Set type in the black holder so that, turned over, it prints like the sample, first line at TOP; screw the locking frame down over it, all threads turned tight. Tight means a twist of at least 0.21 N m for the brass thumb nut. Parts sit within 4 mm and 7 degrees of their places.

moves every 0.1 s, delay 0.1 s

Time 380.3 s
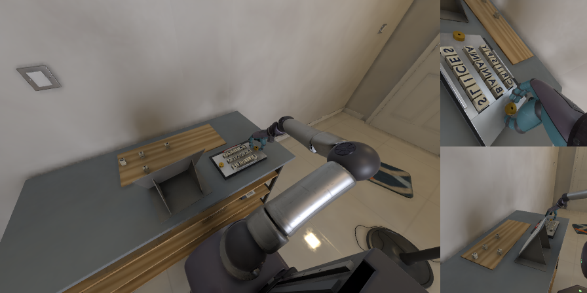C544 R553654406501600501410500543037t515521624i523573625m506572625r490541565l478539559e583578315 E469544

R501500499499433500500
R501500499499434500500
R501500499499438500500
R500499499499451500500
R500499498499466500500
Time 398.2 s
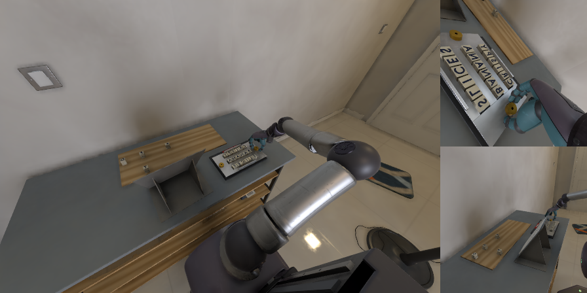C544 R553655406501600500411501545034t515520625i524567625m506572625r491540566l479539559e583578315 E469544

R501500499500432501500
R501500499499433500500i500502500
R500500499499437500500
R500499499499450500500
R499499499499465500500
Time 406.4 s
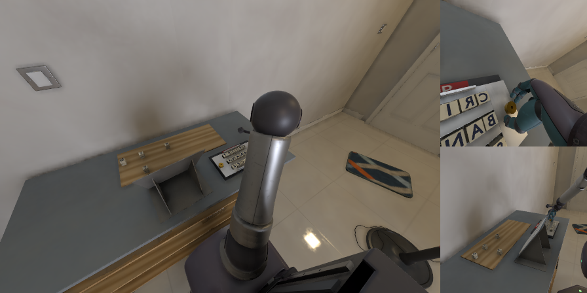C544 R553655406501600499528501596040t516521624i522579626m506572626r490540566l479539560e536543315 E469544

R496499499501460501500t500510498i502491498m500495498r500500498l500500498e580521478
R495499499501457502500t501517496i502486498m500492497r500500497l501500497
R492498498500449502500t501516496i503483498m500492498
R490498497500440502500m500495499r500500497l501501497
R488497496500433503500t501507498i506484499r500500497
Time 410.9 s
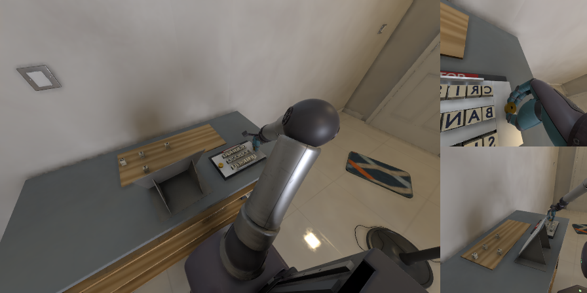C544 R553655406499600500520500598018t513528624i525561626m506561625r490542557l478542551e539544314 E469544

R498501498500535499500e425498521
R498501499499539499500
R498501499499544499500e426512522
R498501500499550499500
R499501500499556499500
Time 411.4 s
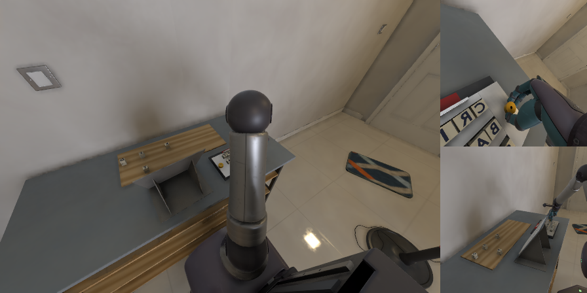C544 R553655406499600500571500571019t515528624i525562626m506561625r490542556l478542551e510545323 E469544

R499500500499562499500
R499500500499566499500
R499500500500567500500
R499500501500567500500e490543540
R499500501500567500500
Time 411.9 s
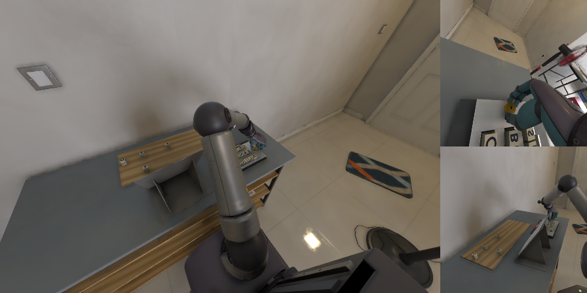C544 R553655405500600501599500486019t516528625i525562626m506560625r490542556l478542551e494560336 E469544

R500500501499567501500
R500500501499567501500
R501500500499565501500
R501500500500561501500
R501500500500549501500
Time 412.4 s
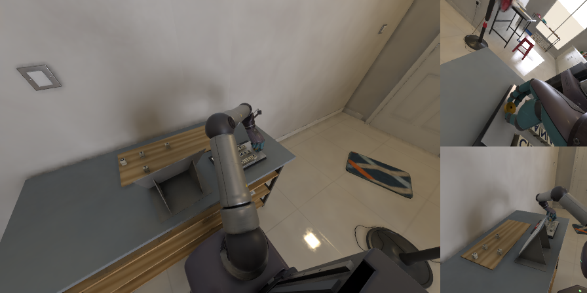C544 R553655405501600500547500412019t514528624i525562626m506561625r490542556l478542551e503578351 E469544

R501500499500534501500
R501500499500519501500
hold
hold
Rt510521493i497488495m500490495r500501500
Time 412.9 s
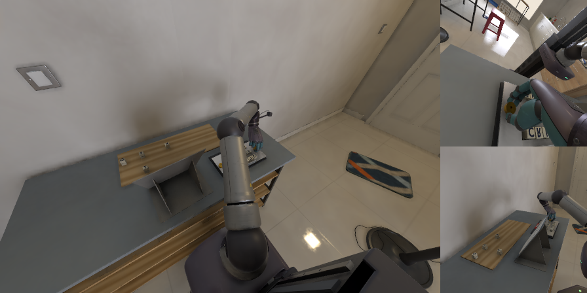C544 R553655405500600500519500402019t513528624i525561626m506561625r490542556l478542551e509583354 E469544

hold
Rt510521494m499491496
Rt505510498i499494498m499496498
R501499500t499500500i501500500m499500500r500499500
Rt500498500i500502500m500503500
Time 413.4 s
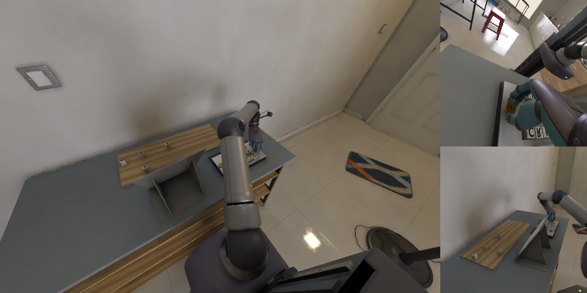C544 R553655405500600500518500402020t513527625i525562625m506562625r490543556l478542551e509582354 E469544

R501498500t500496500i500504500m500504500
R500498500500496500500t502491500i500511500m501511500r500499502l500499502
R500498500500489500500t502492500i499510500r500499504l500499503
R499499500500474500500t502497500i499506500m500506500l501498506
R499499500500457500500t501501500r500499506l500499503
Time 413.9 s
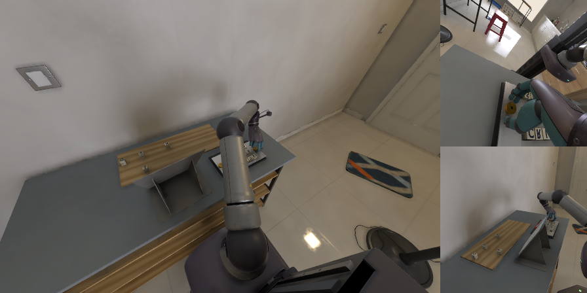C544 R553655406500600500529500404040t514519625i524573625m507573626r490541559l478541554e507581353 E469544

R499499499500443500500t500503500
R499498499500435499500t500502500r500499504l500500502
R499498499500431499500
R498498499500430499500r500500502e482452457
R498499498500431499500l500500502
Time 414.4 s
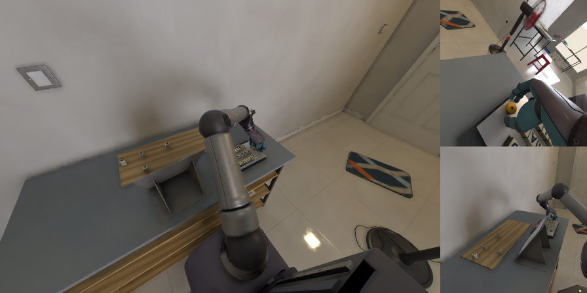C544 R553655406499600500593501463037t515521625i524573625m506573625r490540565l478540557e494565340 E469544

R498499498500432499500
R498500498501442499500
R498499499501456500500l501499501
R498499499501473500500
hold
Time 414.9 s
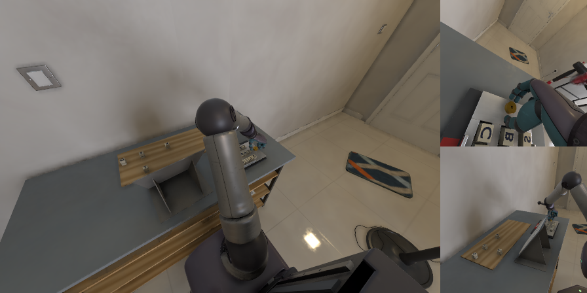C544 R552655406500600500593500538037t515521625i524573625m506573625r490540566l479539559e498551327 E469544

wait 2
R501500499
hold
Rt500505500i500495500m500495500
R501500499
R502500500t500505500i500495500m500495500
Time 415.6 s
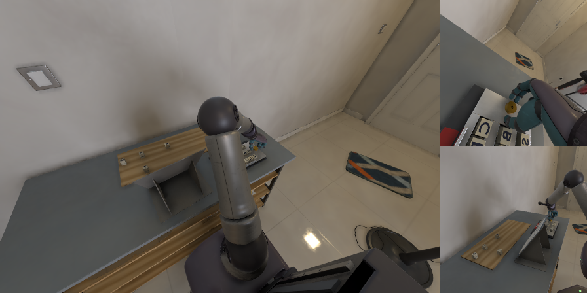C544 R552655406500600500591500541032t515523625i524570625m506571625r490540566l479539560e498551327 E469544

R502501500t500505500i500495500m500495500
R501501500t500505500i500495500m500495500
R500501499500501500500t500502500i500495500m500495500
R500501499500502500500t500500499m500499500
Rt501514496i499494498m500494497r500500499l500500499
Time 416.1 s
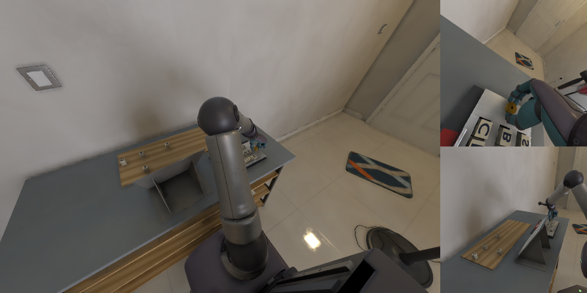C544 R553655406500600500591500541022t515527625i524564626m506565626r490540566l479539560e498551327 E469544

R500501499500504500500t503527491i498488496m500488495r500500497l500500497
R500500499500507500500t504535486i497484494m499484493
R500500499500512500500r500500497l501500497
R501500499500519500500t505533486i497483494m499484493r500500497l501501498
R501500499500527500500l501501498
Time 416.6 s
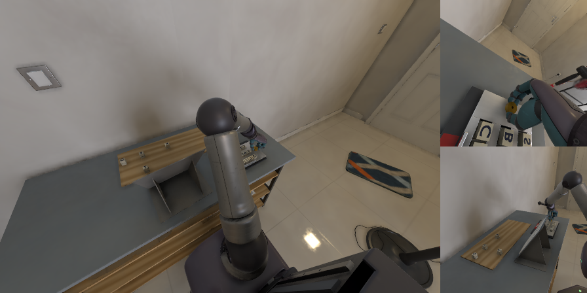C544 R552655406500600500595500532018t512530624i524563625m505564625r491540562l479539556e496553329 E469544

R501500499500537500500r500500497l500500498
R501500499500544500500t509533486l500500498
R501500498500549500500t511533486r500500497l500500498e499532530
R501500498500550501500
R501500498499547501500t514533486m500483492r499501498l500501498
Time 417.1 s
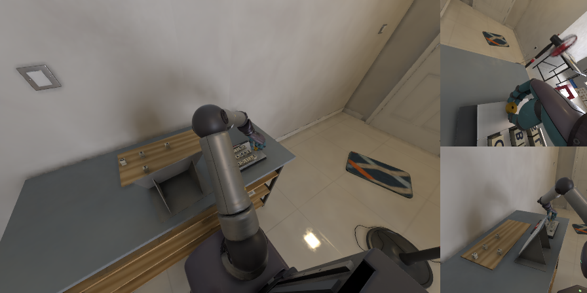C544 R553655406500600501597500476017t507530623i524561625m505564625r491540558l479540553e493564339 E469544

R500500498499542501500
R500500498499537501500t518533486
R500500498500533501500t518533486r500502499l500501499
R500500497500530501500
R500500497500528500500
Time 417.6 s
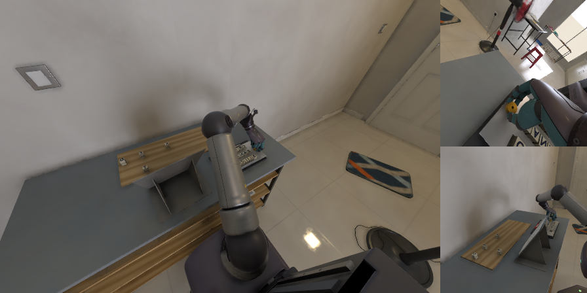C544 R553655406500600501569500427016t511531624i525560625m505564625r490542556l478541551e499574348 E469544

R499500497500527501500
R499500497500526501500
R499500497500525501500t517533485m500482492r500501500
R498500496499523501500
R498500496500520501500t520534485
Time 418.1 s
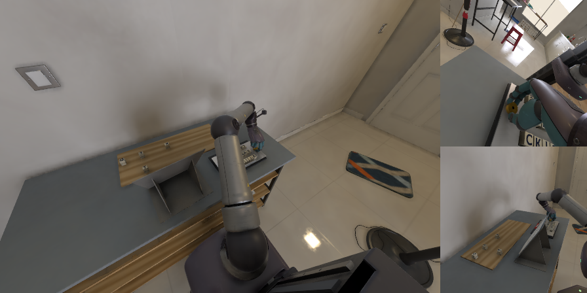C544 R553655406501600500538500408016t508531623i525558624m505564625r490543556l478542551e505581353 E469544

R498500497500517501500
R497500497500513501500
R497500497500509501500t521534484
R497500497500506501500
hold
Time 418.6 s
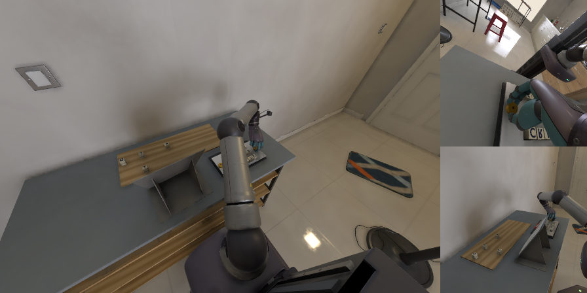C544 R553655406500600500520500402016t508530623i525558624m505565625r490543556l478542551e509583354 E469544

Rt521535484i495487494m500481491
Rt499519492i497488495m500479490
Rt491511496i498488496m500486494
hold
Rt494511495i498487495m500486494
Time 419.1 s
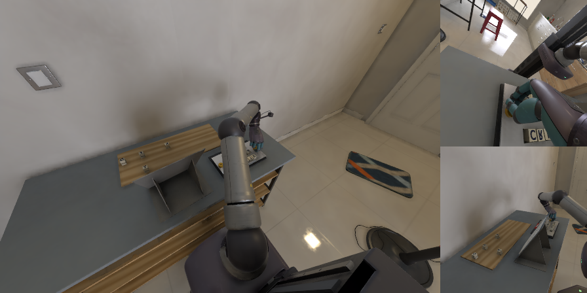C544 R554655405500600499517499401000t529552617i523556624m506558624r490543556l478542551e510583355 E469544

Rt493507497i499490496m499489495l500500501
R495499503t492491503i500501499m500500498r500499502
R495498503t490474507i501513501m500511501r500499505l501498505
Rt489468507i501515501m501514501r500498508l501498508
R495498502501490500500t485467508m500514501
R494500503501477501500t483466506m500506500r500499504l500499504
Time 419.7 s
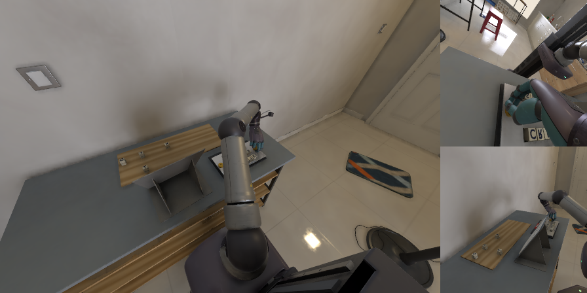C544 R554654405500600499517499401012t528543619i524569625m506569625r490541563l479540557e509582355 E469544

R493502503501465501500t482468504m500501500
R498500500500459500500t491489500r500499502
R500498499500466500500t500503500
R500498499500479500500t504509500
Rt504509500
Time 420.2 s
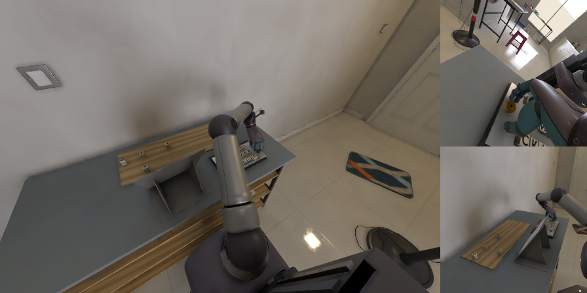C544 R552654406499600500558500419043t512514624i524572625m506573625r490540566l479539560e500576349 E469544

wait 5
R501500499
hold
hold
hold
R501500499t501504500i500495500m500495500
R502500499
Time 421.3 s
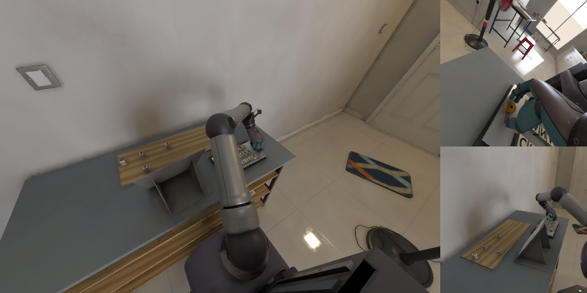C544 R552654406500600500562500421036t514521624i524572625m506572625r490540566l479539560e500575349 E469544

R503501499t500504500i500495500m500495500
R502501499t500504500i500495500m500495500
Rt500504500i500495500m500495500
R500501499500502500500t500504500i500495500m500495500
Rt500499500i500495500m500501500
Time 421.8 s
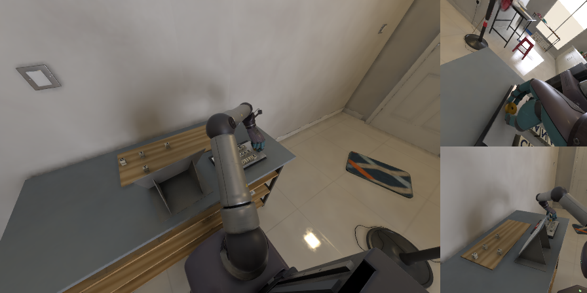C544 R553655406500600500562500421023t515526625i524564626m506565626r490540566l479539560e500575349 E469544

R500501499500504500500t500502500i500499500m500499500
R499501499500506500500t502515496i499494498m500493497r500501498l500500499
R499501499500510500500t503528491i498489496m499487495r500500497l501500497
R500501499500516500500t504534486i497484494m499484493
R500500499500520500500m499484493r500500497l501501497
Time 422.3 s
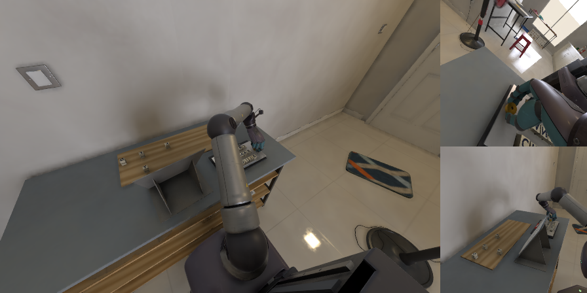C544 R553655406500600500555500416019t514529624i524562625m506563625r490540564l479539558e502578351 E469544

R500500498500522500500t506533487i497483494m500483493r500500497l501500497
R499500498500522500500i497484494
R499500498500520500500t510533486m499483492r500500497l500500498
R499500498500517501500
R499500498500513501500t513534486r499500497l500501498
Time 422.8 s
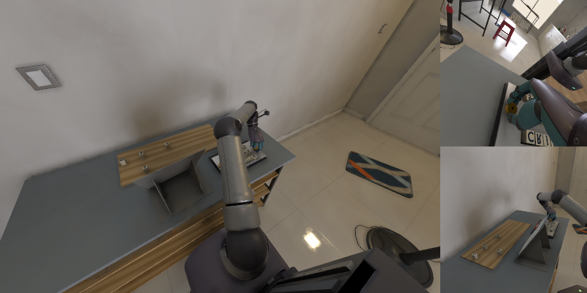C544 R553655406501600500528500404018t509529624i525560625m507564625r491540560l479539554e508582354 E469544

R499500498500509501500
hold
Rt516534486r500501499l500501499
hold
hold
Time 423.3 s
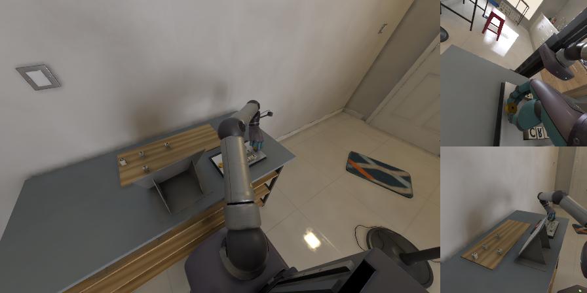C544 R553655406500600500519500402017t508529624i525560625m506563625r490541557l479541552e510583355 E469544

R499500499501501500500t509518495i498492497m499491497
R499499499t499500500i500499500m500499500r500499500l500499500
Rt500498500i500502500m500502500
R499498499500498500500t500496500i500504500m500504500
R499498500500484500500t503491500i500512500m500510500r500500502l500500502
R499498500500468500500t505492500i499513500m500510500r500500503l501498503
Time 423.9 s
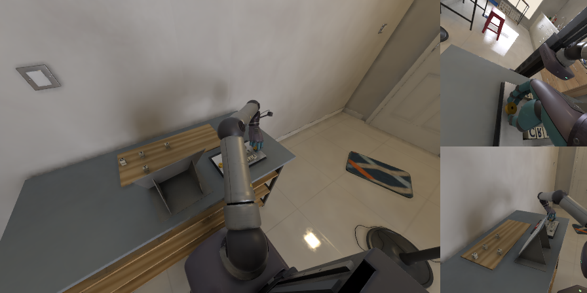C544 R553655406500600500523500403027t508524624i525565625m506568625r490540558l478540552e508582354 E469544

R499499500500456500500t506496500i499508500m500504500r500499504l501499505
R499498499500453500500r500501505l500500503
R499499499500465499500t503501501i499499500l500500502
Rr500501503l500500502
Rt501501500r500500502
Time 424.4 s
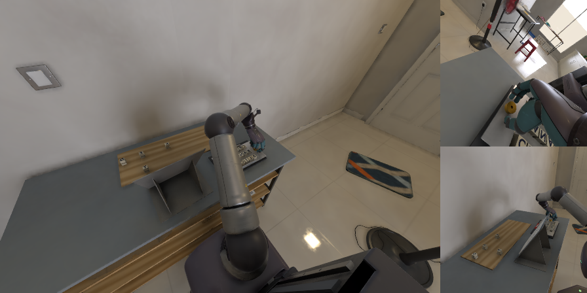C544 R553655406500600500569500428037t515520625i524573625m506572625r490540564l478539557e498574348 E469544

Rr500500502
Rl500500502
hold
R501499499t500504500i500495500m500495500
R502500499
Rt500504500i500495500m500495500
R501501499t500503500i500495500m500495500
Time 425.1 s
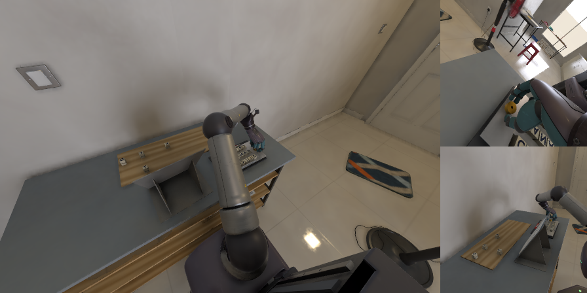C544 R553655406500600500570500428029t515524624i524568625m506568625r490540566l478539560e498574347 E469544

Rt500503500i500495500m500495500
R500500499500501500500t500503500i500495500m500495500
R500501499500502500500t500504500i500495500m500500499
R500501500500503501500t500499500i500495500
R500501500500505501500t500506499i499497499m500496499
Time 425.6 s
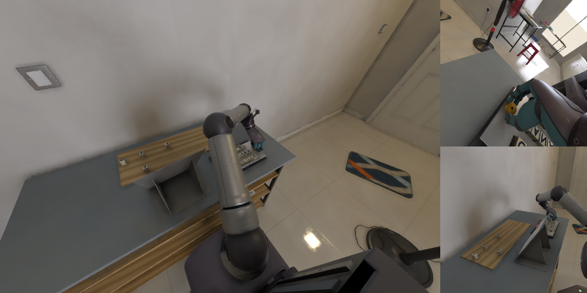C544 R553655406500600500569500428022t515527624i524562626m506565625r490540566l478539560e498574348 E469544

R500501499500508500500t502518495i498492497m500489497r500500498l501501498
R499501499500513500500t504531489i498487495m499484494r500500497
R499500499500518500500t505533487i498485494m499483492l501501497
R499500499500521500500i497484494m499481492r500500497
R500500498500523500500r500500497l500500498
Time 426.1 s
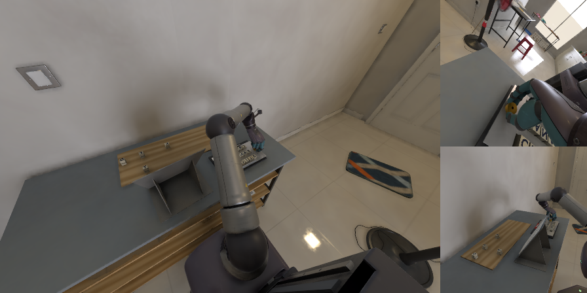C544 R553655406500600500556500417018t513530624i525560625m506564625r490540563l479540557e501578351 E469544

R500500498500522500500l500500498
R499500498500522501500t509532487r500500497l500500498
R498500498500520501500
R498500498501517501500t514533486r500500497l500501498
R497500498501513501500
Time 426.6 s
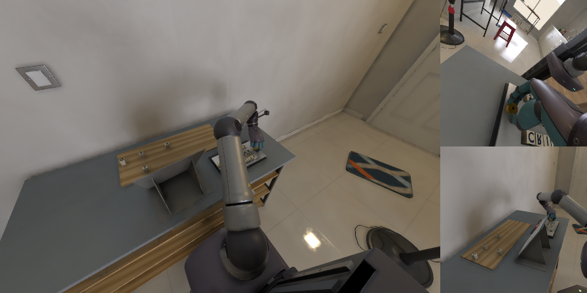C544 R554655406500600500529500404017t507530623i524558625m507564625r491540559l479540554e507582354 E469544

R497500498501510500500t518533486i497488495m498480491r499501498l500501498
R497500498500507500500
Rt520533485i497487494l500501498
Ri496486494r500501499
Rt518533486i496483493m499482492
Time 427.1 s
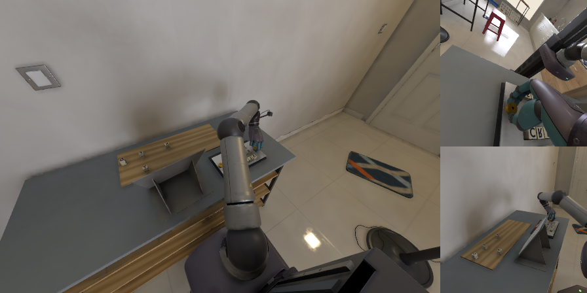C544 R553655406500600500519500402017t509530623i525560625m506563625r490541557l478542552e509583355 E469544

hold
Rt519533485r500502499
Rt515526491i498487495m501487495r500501499
Rt505509498i499495498m501496498r499500500
R500499499t500499500i500501500m500501500r500499501
R500498499t500497500i499503500m499503500
R500496499t500495500i499505500m499505500
